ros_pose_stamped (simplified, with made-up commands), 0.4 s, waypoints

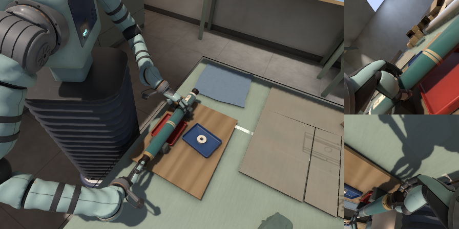R 244 -304 64, 49 87 1, -28 17 -95, 27, tips 13 18 104, 20 58 105, 3 58 104. L 389 -46 70, 37 -21 -90, -78 45 -43, 38, tips 12 -14 104, 17 -65 105, 3 -66 105. Base. Camera 336 -618 753, 2 63 -78, 100 1 3
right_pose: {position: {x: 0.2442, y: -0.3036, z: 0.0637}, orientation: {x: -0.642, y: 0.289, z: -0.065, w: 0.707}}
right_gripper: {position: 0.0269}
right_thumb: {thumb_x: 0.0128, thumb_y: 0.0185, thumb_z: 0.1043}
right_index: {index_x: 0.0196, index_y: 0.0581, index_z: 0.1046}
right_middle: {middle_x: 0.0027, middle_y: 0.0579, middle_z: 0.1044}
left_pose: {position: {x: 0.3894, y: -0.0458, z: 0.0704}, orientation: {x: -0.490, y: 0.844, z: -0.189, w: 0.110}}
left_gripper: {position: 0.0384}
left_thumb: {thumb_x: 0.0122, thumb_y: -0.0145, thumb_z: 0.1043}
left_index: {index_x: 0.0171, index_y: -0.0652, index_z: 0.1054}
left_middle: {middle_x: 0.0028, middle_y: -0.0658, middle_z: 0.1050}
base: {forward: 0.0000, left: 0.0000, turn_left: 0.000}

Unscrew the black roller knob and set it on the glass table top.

right_pose: {position: {x: 0.2444, y: -0.3030, z: 0.0634}, orientation: {x: -0.705, y: -0.019, z: -0.367, w: 0.607}}
right_gripper: {position: 0.0128}
right_thumb: {thumb_x: 0.0139, thumb_y: 0.0375, thumb_z: 0.0993}
right_index: {index_x: 0.0173, index_y: 0.0487, index_z: 0.1028}
right_middle: {middle_x: 0.0038, middle_y: 0.0562, middle_z: 0.1042}
left_pose: {position: {x: 0.3896, y: -0.0456, z: 0.0676}, orientation: {x: -0.490, y: 0.844, z: -0.188, w: 0.110}}
left_gripper: {position: 0.0239}
left_thumb: {thumb_x: 0.0166, thumb_y: -0.0534, thumb_z: 0.0886}
left_index: {index_x: 0.0174, index_y: -0.0371, index_z: 0.0965}
left_middle: {middle_x: 0.0034, middle_y: -0.0498, middle_z: 0.1002}
base: {forward: 0.0000, left: 0.0001, turn_left: 0.000}
